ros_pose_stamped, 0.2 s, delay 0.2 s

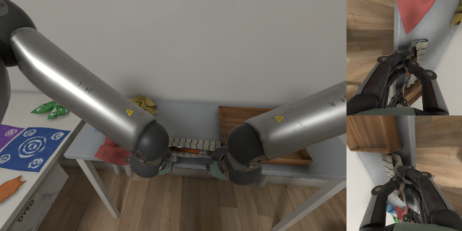R 490 -106 48, 60 6 -80, -80 6 -59, 0, tips 0 -8 145, 23 -6 144, 0 8 149, -23 -2 144. L 488 67 48, 59 -6 -80, 81 4 59, 0, tips 0 8 146, 23 6 144, 0 -8 149, -23 1 145. Base. Camera 139 7 551, 75 7 -65, 9 -100 0
right_pose: {position: {x: 0.4900, y: -0.1059, z: 0.0480}, orientation: {x: -0.659, y: 0.683, z: -0.196, w: 0.247}}
right_gripper: {position: 0.0000}
right_thumb: {thumb_x: 0.0000, thumb_y: -0.0082, thumb_z: 0.1453}
right_index: {index_x: 0.0230, index_y: -0.0057, index_z: 0.1438}
right_middle: {middle_x: 0.0000, middle_y: 0.0079, middle_z: 0.1486}
right_ring: {ring_x: -0.0230, ring_y: -0.0018, ring_z: 0.1445}
left_pose: {position: {x: 0.4876, y: 0.0672, z: 0.0480}, orientation: {x: 0.667, y: 0.677, z: 0.194, w: 0.245}}
left_gripper: {position: 0.0000}
left_thumb: {thumb_x: 0.0000, thumb_y: 0.0079, thumb_z: 0.1457}
left_index: {index_x: 0.0230, index_y: 0.0056, index_z: 0.1442}
left_middle: {middle_x: 0.0000, middle_y: -0.0075, middle_z: 0.1487}
left_ring: {ring_x: -0.0230, ring_y: 0.0012, ring_z: 0.1448}
base: {forward: 0.0000, left: 0.0000, turn_left: 0.000}

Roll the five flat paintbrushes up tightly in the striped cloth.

right_pose: {position: {x: 0.5044, y: -0.1058, z: 0.0648}, orientation: {x: -0.670, y: 0.695, z: -0.154, w: 0.210}}
right_thumb: {thumb_x: 0.0000, thumb_y: 0.0039, thumb_z: 0.1394}
right_index: {index_x: 0.0230, index_y: -0.0058, index_z: 0.1438}
right_middle: {middle_x: 0.0000, middle_y: -0.0042, middle_z: 0.1438}
right_ring: {ring_x: -0.0230, ring_y: -0.0032, ring_z: 0.1437}
left_pose: {position: {x: 0.5028, y: 0.0659, z: 0.0660}, orientation: {x: 0.681, y: 0.686, z: 0.153, w: 0.208}}
left_thumb: {thumb_x: 0.0000, thumb_y: -0.0054, thumb_z: 0.1391}
left_index: {index_x: 0.0230, index_y: 0.0050, index_z: 0.1441}
left_middle: {middle_x: 0.0000, middle_y: 0.0052, middle_z: 0.1435}
left_ring: {ring_x: -0.0230, ring_y: 0.0023, ring_z: 0.1443}
base: {forward: -0.0001, left: 0.0000, turn_left: 0.000}
